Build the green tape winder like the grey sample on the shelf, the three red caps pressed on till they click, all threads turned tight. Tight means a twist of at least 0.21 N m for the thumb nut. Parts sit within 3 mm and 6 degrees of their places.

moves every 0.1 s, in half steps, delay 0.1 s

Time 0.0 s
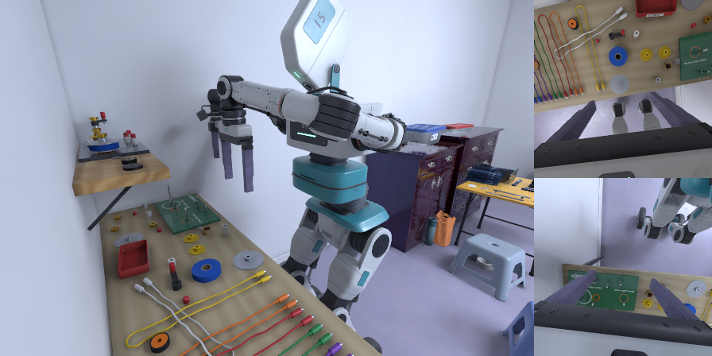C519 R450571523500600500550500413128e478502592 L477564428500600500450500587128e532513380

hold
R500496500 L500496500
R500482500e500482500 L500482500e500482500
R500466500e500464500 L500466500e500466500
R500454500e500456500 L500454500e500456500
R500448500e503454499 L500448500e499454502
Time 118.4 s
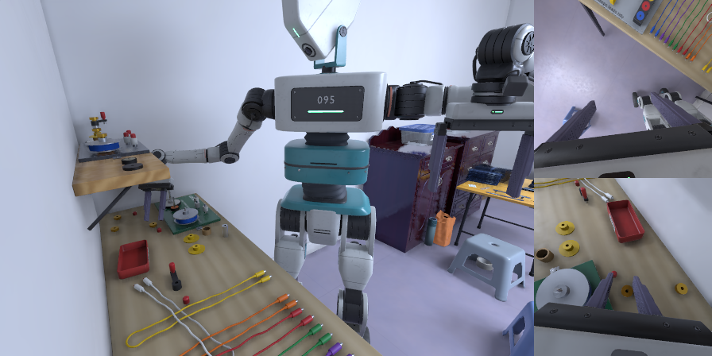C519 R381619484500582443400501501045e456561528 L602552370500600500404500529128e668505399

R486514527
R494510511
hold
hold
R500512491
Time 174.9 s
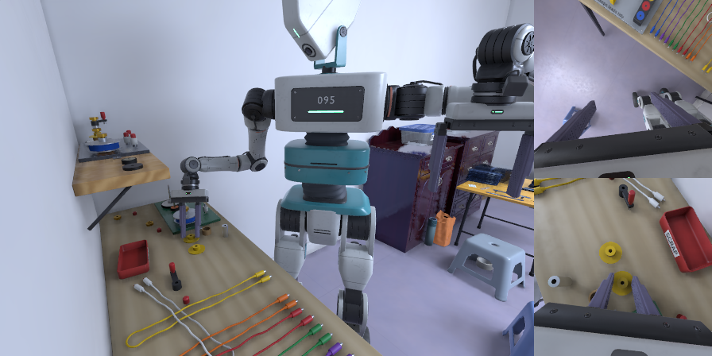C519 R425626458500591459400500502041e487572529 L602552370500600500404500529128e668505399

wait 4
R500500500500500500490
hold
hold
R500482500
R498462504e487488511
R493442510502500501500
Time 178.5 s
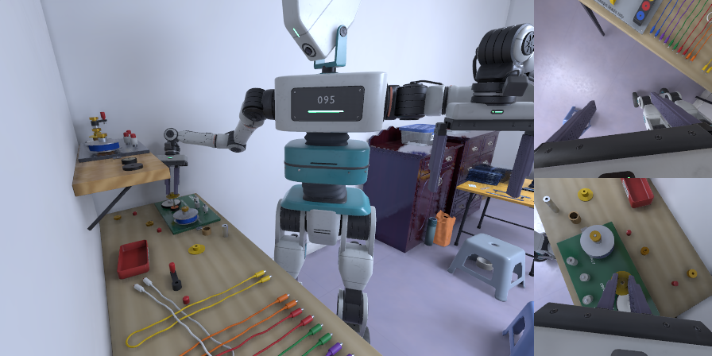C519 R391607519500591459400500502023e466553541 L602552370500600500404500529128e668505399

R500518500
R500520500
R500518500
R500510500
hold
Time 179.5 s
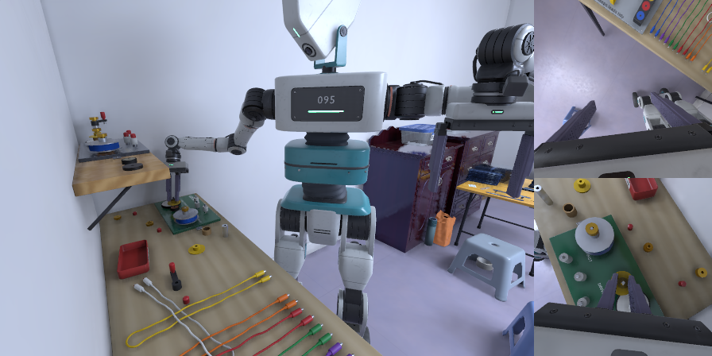C519 R391616519500591459400500502023e466556539 L602552370500600500404500529128e668505399

R500518500
hold
hold
hold
hold
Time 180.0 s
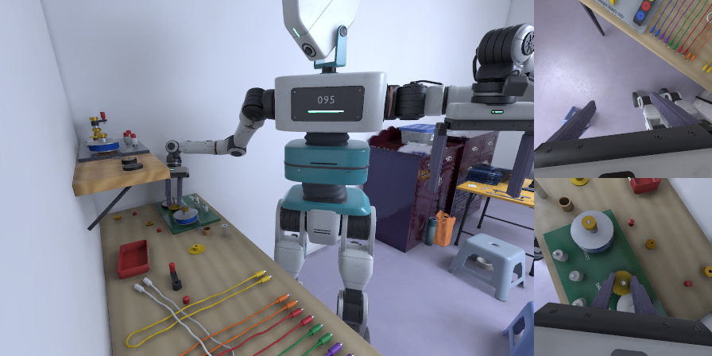C519 R391620519500591459400500502035e466557538 L602552370500600500404500529128e668505399

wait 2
R500480500
R502458496500498500515
R508438488
R515430476500496500500
R530446455500492500500e520494513
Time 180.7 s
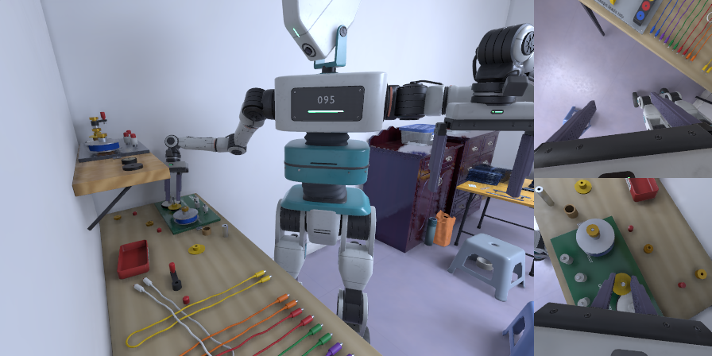C519 R391612517500591459400500501035e466555540 L602552370500600500404500529128e668505399

R543470434500488500500
R556492423498488499500
R561508417498488499500
R564518416498488499500
R567522420498488499500
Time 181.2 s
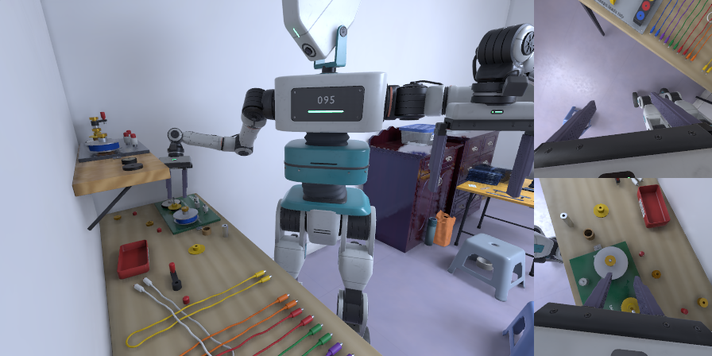C519 R404605500503592460400500491050e474558540 L602552370500600500404500529128e668505399

R572522422498488499500
R574522426498488499500
R577524430498490499500
R579526435498490499500
R574530448498492499500
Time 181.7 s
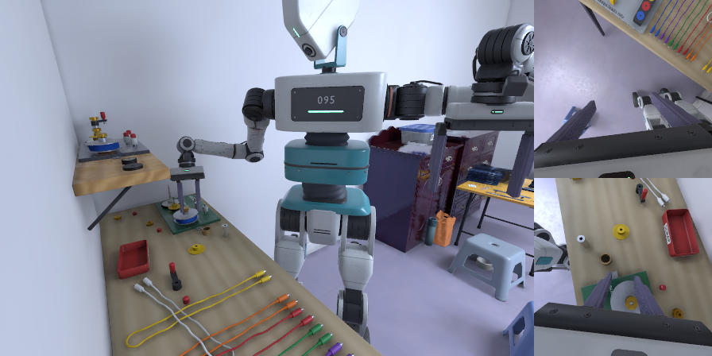C519 R424611479507591460402500481050e486565537 L602552370500600500404500529128e668505399

R563532461500494500500
R542532476
R521528490499498497500
R507518499499498497500
hold
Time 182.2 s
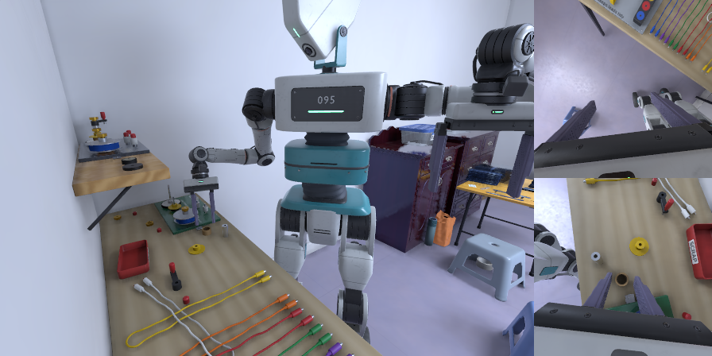C519 R438620470510591461403500476050e496568534 L602552370500600500404500529128e668505399

hold
hold
R501514494
R503526486
R502528488
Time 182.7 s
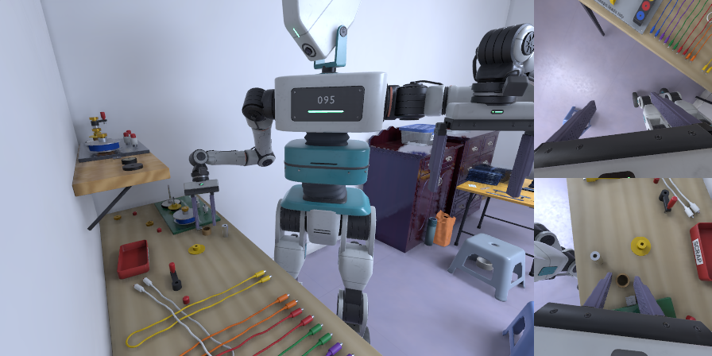C519 R438623469510591461403500475050e496568533 L602552370500600500404500529128e668505399

R500522496
R500512500
hold
hold
R500500500500500500480
R500500500
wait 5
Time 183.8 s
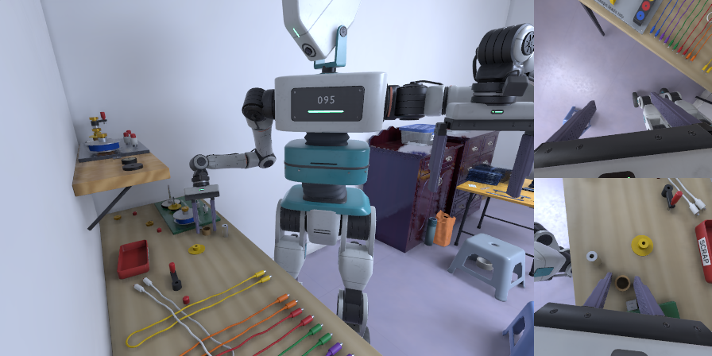C519 R438626468510591461403500475050e496570532 L602552370500600500404500529128e668505399

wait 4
R500500500500500500496
hold
hold
R499480502
R496460507
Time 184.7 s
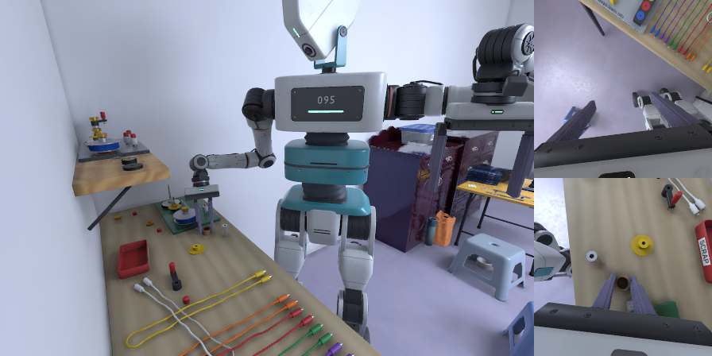C519 R438625468510591460403500476033e496569532 L602552370500600500404500529128e668505399

R482446527
R469438547
R455444565
R443454574
R438460576
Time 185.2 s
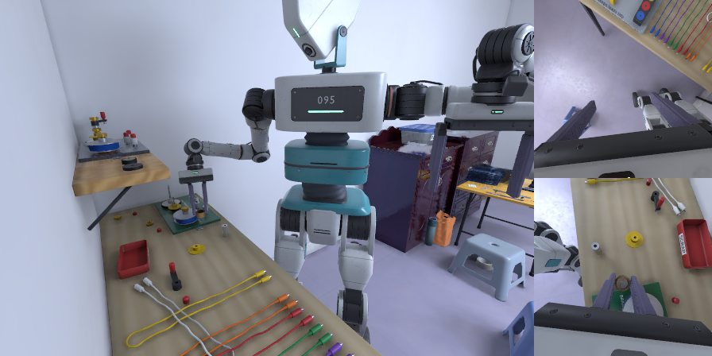C519 R429610481510591460403500475033e489563539 L602552370500600500404500529128e668505399

R434466576
R431470577
R429472576
R426476574
R425480571
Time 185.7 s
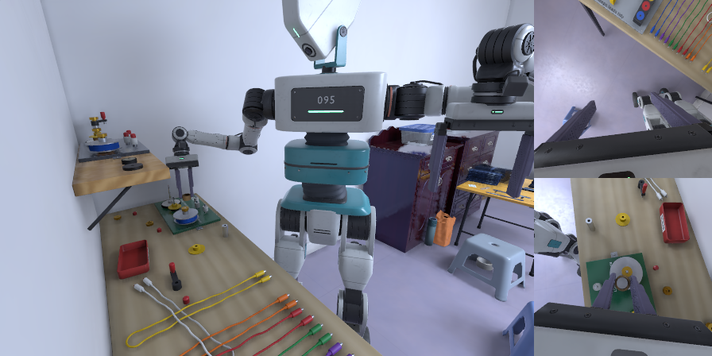C519 R409601502511591460403501475033e474554543 L602552370500600500404500529128e668505399

R425488571
R426498568
R440518555
R457538539
R478556520
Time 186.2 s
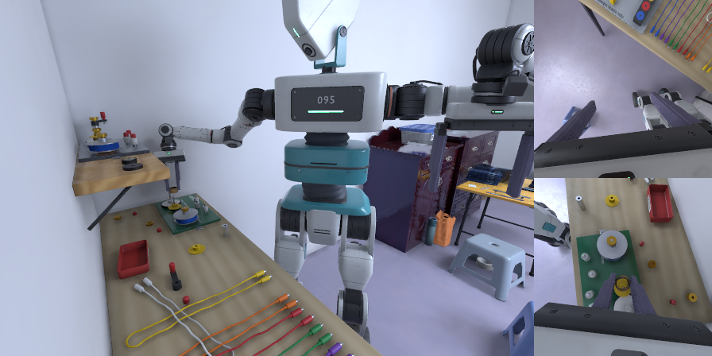C519 R393602517511591460403501475033e461548543 L602552370500600500404500529128e668505399

R493562505
R497554501
R500538500
R502520501
hold
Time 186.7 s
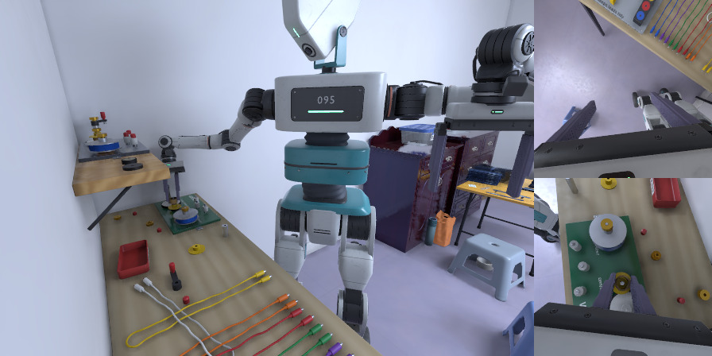C519 R391615519510591460403500475033e459551539 L602552370500600500404500529128e668505399

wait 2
R500502500
R503504499
R503506499
R501508498
R500510500
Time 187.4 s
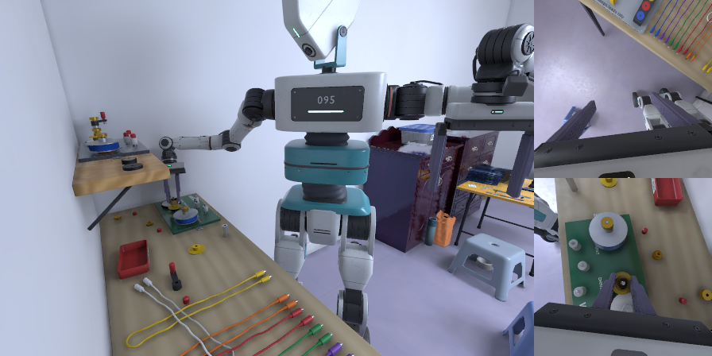C519 R392616519510591461403500475033e460552539 L602552370500600500404500529128e668505399

R500508500
R500504500
hold
hold
R500508500
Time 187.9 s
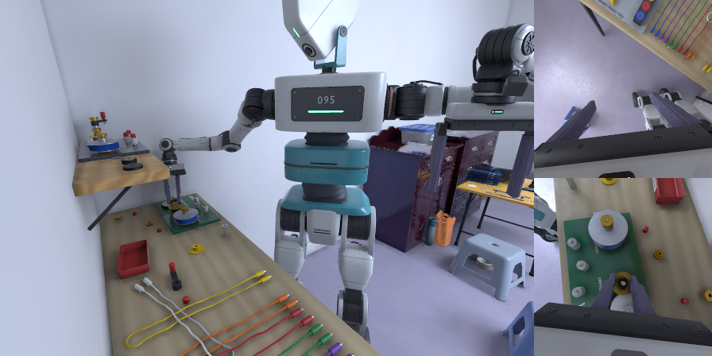C519 R392618519510591461403500475033e459552539 L602552370500600500404500529128e668505399

R500514500500500500512
R498510499
hold
R500500500
hold
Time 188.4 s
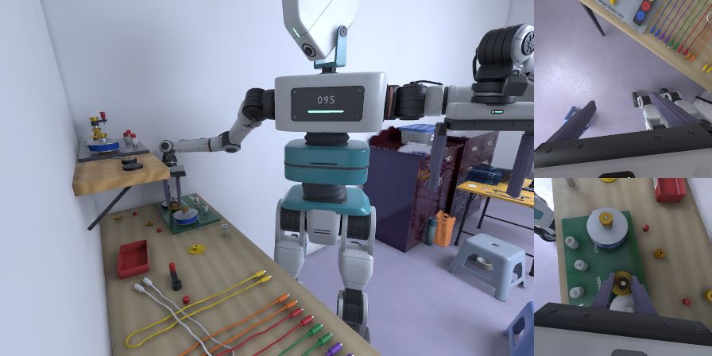C519 R391620518510591460403500475045e459553538 L602552370500600500404500529128e668505399

hold
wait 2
R501482498
R506462492500500500495
R519452467
R532452442
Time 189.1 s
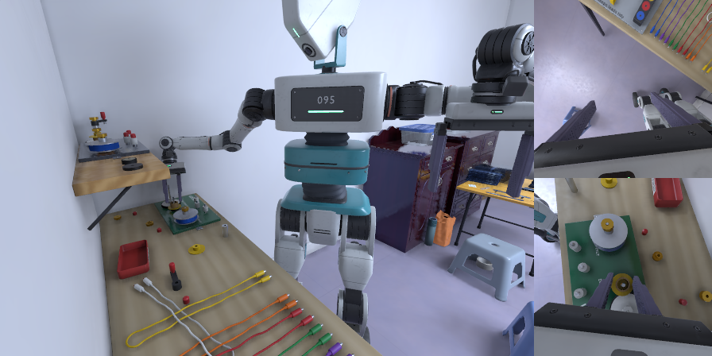C519 R393613515510591461403500475042e462552540 L602552370500600500404500529128e668505399

R542464423e538512509
R551478411
R555486407
R553492406
R553498406
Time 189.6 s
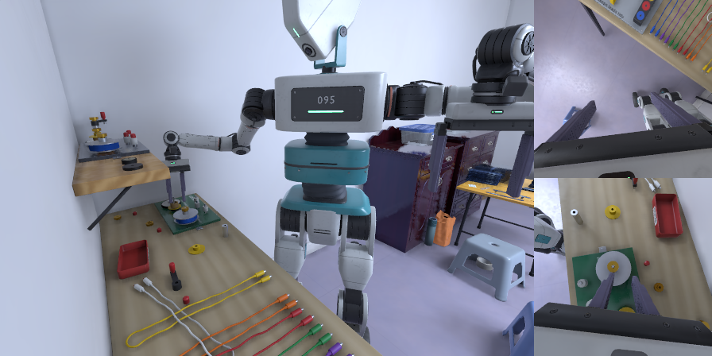C519 R407607492510592461403500476040e471557540 L602552370500600500404500529128e668505399

R554502404
R554504404
R552508405
R552512405
R552514408
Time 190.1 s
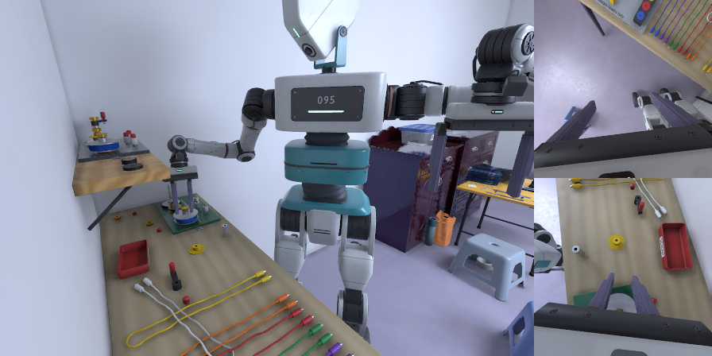C519 R422608466510592461403500475040e474565535 L602552370500600500404500529128e668505399

R552520408
R551526411
R545534422
R537540438
R522538462
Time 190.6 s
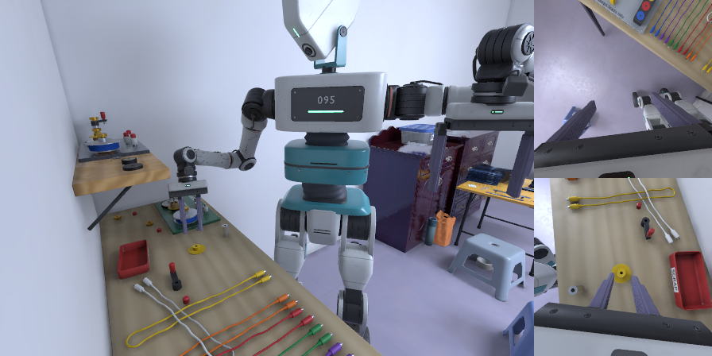C519 R434617443510592461403500475040e474572526 L602552370500600500404500529128e668505399

R509532482
R503518495
R500506500
hold
hold
R499512497
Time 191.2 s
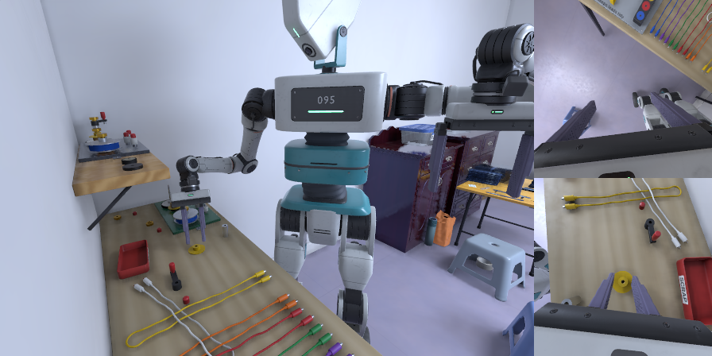C519 R436621441510591461403500475040e476573525 L602552370500600500404500529128e668505399

R498524495
R498524495
R498518499499500502500
R500510500
hold
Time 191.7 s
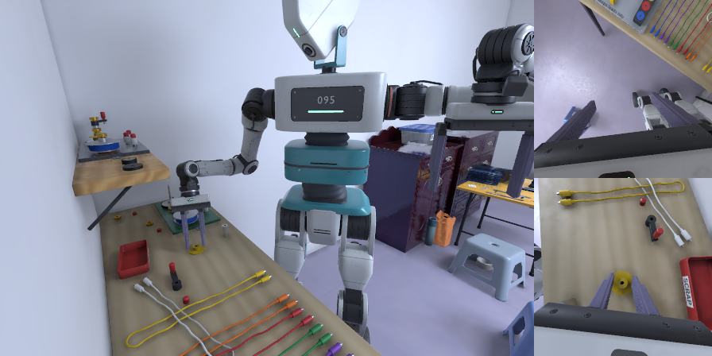C519 R435626440510591460403500475040e477574524 L602552370500600500404500529128e668505399

hold
R500500500500500500475
hold
hold
hold
hold
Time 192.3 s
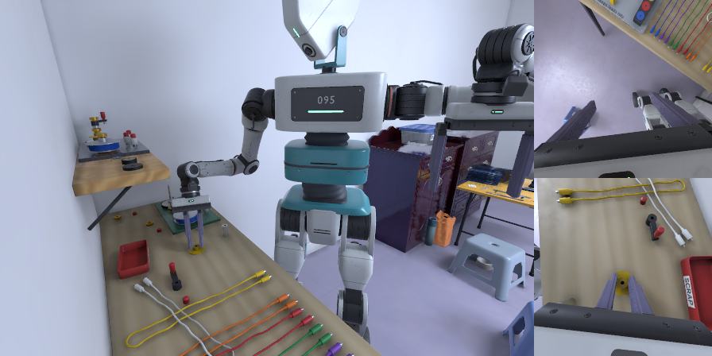C519 R435626440510591460403500475023e477574524 L602552370500600500404500529128e668505399

hold
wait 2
R496482503500502500500
R490466511500506500500
R469460534500514500500
R447462554500520500500
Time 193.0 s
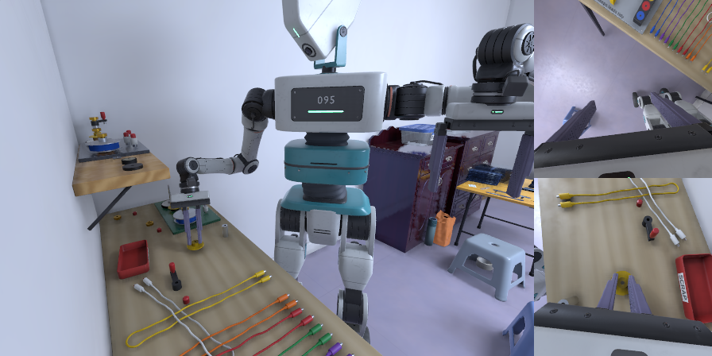C519 R433621442508591460402499479023e477574524 L602552370500600500404500529128e668505399

R436466571501526498500
R431470577503528499500e501480525
R431472581502528501500e501480525
R432472584502528501500e500482522
R435470586500528500500
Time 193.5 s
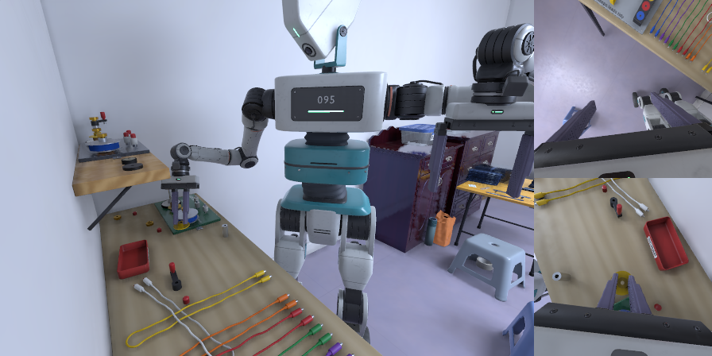C519 R414611465498591460400500506023e477568532 L602552370500600500404500529128e668505399

R439470588500528500500
R442472589502526501500
R445472593502524501500
R452474597502524501500
R456476599502524501500
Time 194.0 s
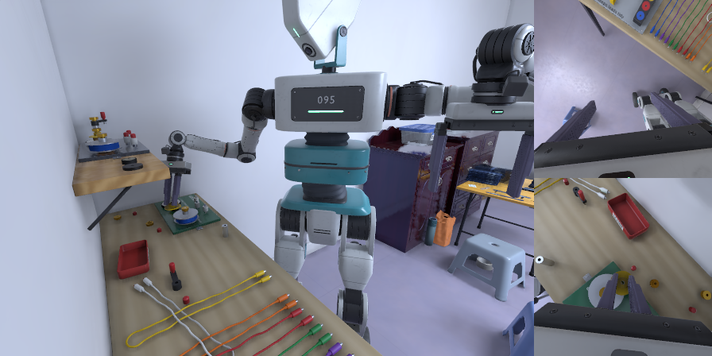C519 R398603490488591461405500530023e476563536 L602552370500600500404500529128e668505399

R461480601502524501500
R467488602500524500500
R474500593500520500500
R482514578501516503500
R489524551502512501500
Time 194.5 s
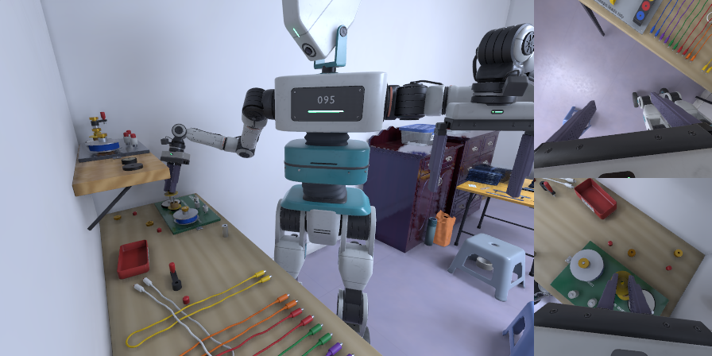C519 R390601514481591463412501547023e476559540 L602552370500600500404500529128e668505399

R497528523
R499518506
hold
hold
R501500498
R501502498
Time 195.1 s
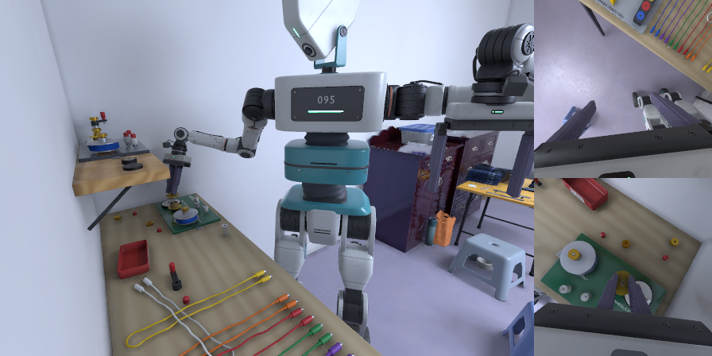C519 R389605519479591465414500551023e477560540 L602552370500600500404500529128e668505399

R503506499
R503508499
R500510500
R500510500
R500512500
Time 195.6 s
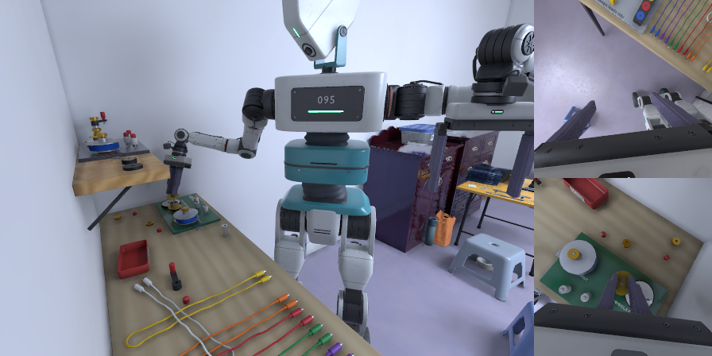C519 R390607519480591465414500551023e477561539 L602552370500600500404500529128e668505399

R500516500
R500518500
R500518500
R500512500
hold
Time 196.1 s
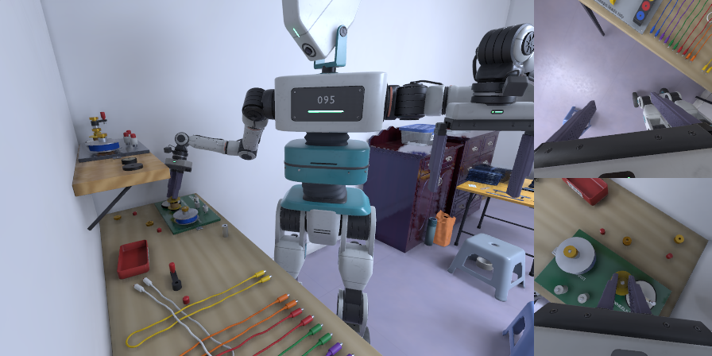C519 R390612519479591465414500551023e478562538 L602552370500600500404500529128e668505399

hold
hold
R500510500
R500518500500500500512
R500514500
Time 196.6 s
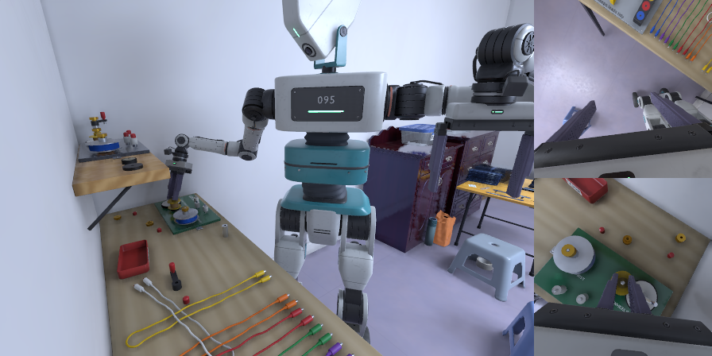C519 R390614519480591465414500551023e478562538 L602552370500600500404500529128e668505399

hold
hold
hold
hold
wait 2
R501488498503498499500
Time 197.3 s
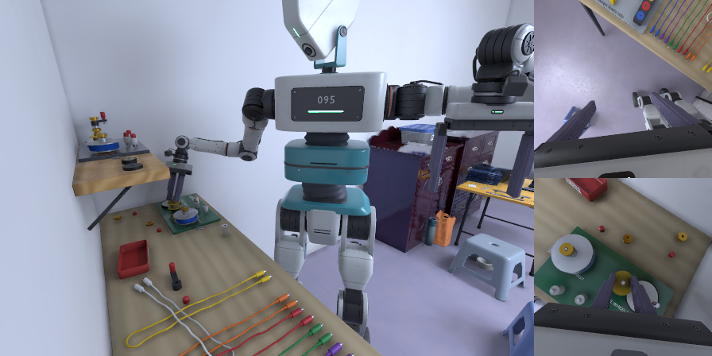C519 R390615519479591465414500551035e478563537 L602552370500600500404500529128e668505399

R499476497505492498500
R499478497509482496500
R499490497515474492500
R500498496518472491500
R502502496519470494500
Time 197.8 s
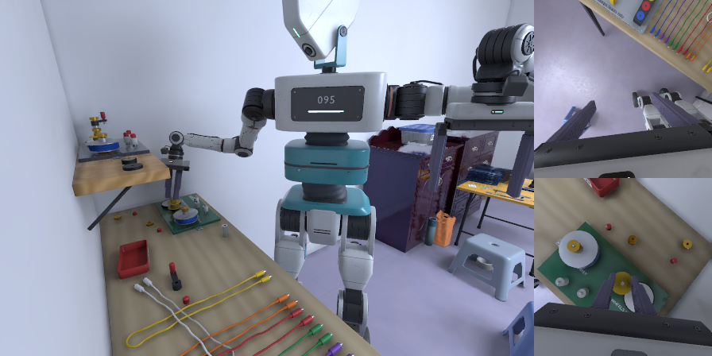C519 R390611518488595471407500537035e473559540 L602552370500600500404500529128e668505399

R504502497521470495500e470472509
R503502499521470495500
R503502499522470496500
R504500500522470498500
R504496500523470499500
